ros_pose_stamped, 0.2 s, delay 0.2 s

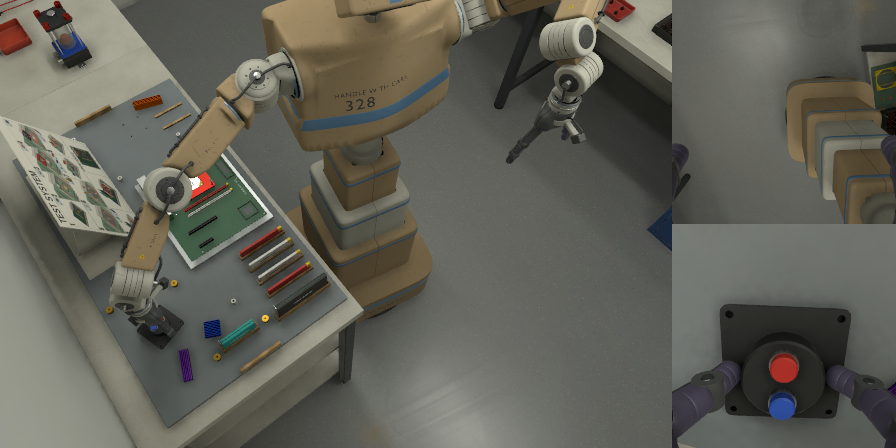R 264 -705 32, 0 0 -100, 86 52 0, 57, tips 0 -37 146, 0 36 146. L 369 254 360, 0 0 -100, 0 -100 0, 126, tips 0 75 146, 0 -74 147. Base. Camera 846 -474 1388, -42 20 -88, 43 91 0
right_pose: {position: {x: 0.2639, y: -0.7046, z: 0.0325}, orientation: {x: -0.492, y: -0.870, z: 0.000, w: 0.000}}
right_gripper: {position: 0.0569}
right_thumb: {thumb_x: 0.0000, thumb_y: -0.0371, thumb_z: 0.1460}
right_index: {index_x: 0.0000, index_y: 0.0363, index_z: 0.1465}
left_pose: {position: {x: 0.3690, y: 0.2540, z: 0.3603}, orientation: {x: -1.000, y: 0.000, z: 0.001, w: 0.001}}
left_gripper: {position: 0.1261}
left_thumb: {thumb_x: 0.0000, thumb_y: 0.0746, thumb_z: 0.1460}
left_index: {index_x: 0.0000, index_y: -0.0740, index_z: 0.1466}
base: {forward: 0.0000, left: 0.0000, turn_left: 0.000}

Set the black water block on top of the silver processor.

right_pose: {position: {x: 0.2637, y: -0.7046, z: 0.0326}, orientation: {x: -0.492, y: -0.870, z: 0.000, w: 0.000}}
right_gripper: {position: 0.0323}
right_thumb: {thumb_x: 0.0000, thumb_y: -0.0067, thumb_z: 0.1369}
right_index: {index_x: 0.0000, index_y: -0.0077, index_z: 0.1297}
left_pose: {position: {x: 0.3691, y: 0.2539, z: 0.3603}, orientation: {x: -1.000, y: 0.000, z: 0.000, w: 0.001}}
